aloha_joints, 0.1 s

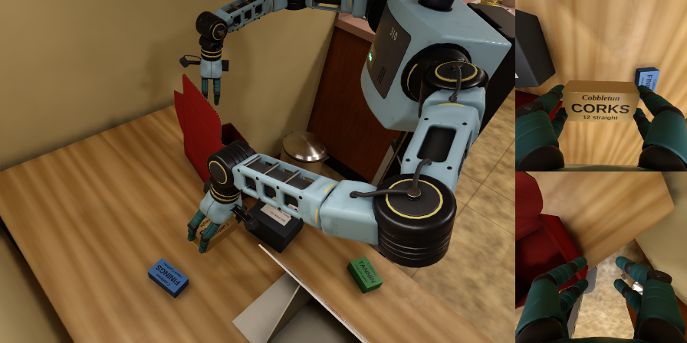R joints 80 38 -95 82 -97 78 -55, 533 -197 931, 0 0 -100, 15 -99 0, 38, tips 19 -27 131, 19 27 131, -19 27 131, -19 -27 131. L joints 71 68 -92 106 -104 65 92, 457 293 906, 11 -8 -99, 63 78 1, 95, tips 19 56 131, 19 -55 131, -19 -56 131, -19 55 132. Torso joints 775. Base. Camera 422 749 1541, -6 -71 -70, -99 -3 11
[1.231, 1.181, -1.601, 1.859, -1.815, 1.139, 1.609, 0.85, 0.019, 0.056, 0.131, 0.019, -0.055, 0.131, -0.019, -0.056, 0.131, -0.019, 0.055, 0.132, 1.393, 0.672, -1.655, 1.428, -1.687, 1.359, -0.952, 0.34, 0.019, -0.027, 0.131, 0.019, 0.027, 0.131, -0.019, 0.027, 0.131, -0.019, -0.027, 0.131, 0.775, 0.000, 0.000, 0.000]

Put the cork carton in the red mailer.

[1.223, 1.178, -1.610, 2.060, -1.895, 1.183, 1.784, 0.71, 0.019, 0.046, 0.132, 0.019, -0.040, 0.133, -0.019, -0.042, 0.133, -0.019, 0.041, 0.133, 1.393, 0.672, -1.655, 1.428, -1.687, 1.358, -0.952, 0.34, 0.019, -0.027, 0.131, 0.019, 0.027, 0.131, -0.019, 0.027, 0.131, -0.019, -0.028, 0.131, 0.775, 0.000, 0.000, 0.000]
